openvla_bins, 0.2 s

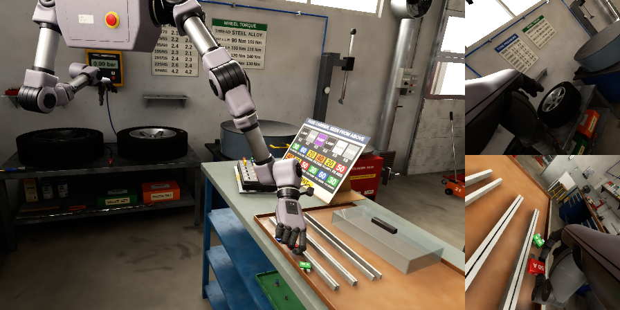R 158 264 831, -20 96 21, 15 24 -96, 14, tips 15 26 108, 23 67 110, 5 44 67, -12 41 59, -27 38 54. L -637 -297 1519, -5 70 72, -27 68 -68, 96, tips 15 12 123, 26 -105 124, 5 -106 125, -16 -106 122, -40 -102 103. Base. Camera 508, 5 -95 -29

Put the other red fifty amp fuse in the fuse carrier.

128 116 125 128 128 128 0 128 128 128 128 128 128 128 128 126 128 129 127 128 129 127 128 128 128 128 128 128 255 128 128 128 128 128 128 128 128 128 128 128 128 128 128 128 128 128 128
